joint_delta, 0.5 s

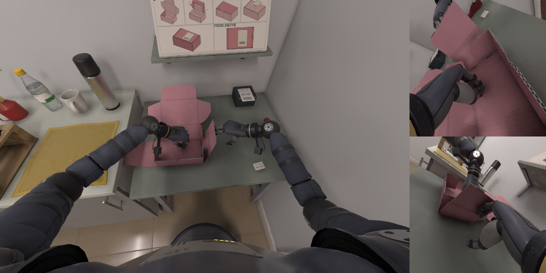R joints 17 22 -17 87 81 -63 -65, 533 -102 79, 16 43 -89, 33 83 46, 68, tips 15 6 125, 24 90 125, 7 88 125, -10 40 66, -21 39 60. L joints 40 30 -57 82 71 -55 -52, 541 86 27, 13 2 -99, -15 99 0, 0, tips 16 -40 123, 24 -49 125, 5 -46 123, -10 -44 55, -22 -42 50. Torso joints 770. Base. Head -3 54. Camera 123 -4 672, 59 -3 -81, -5 -100 0

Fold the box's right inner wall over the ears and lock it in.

R500500500500500500500499t500501500i499499500m500500500r500500500l500500500 L494493499483501510485500t499500500i499501500m501497501r500502505l501502504 B500500500 E499500
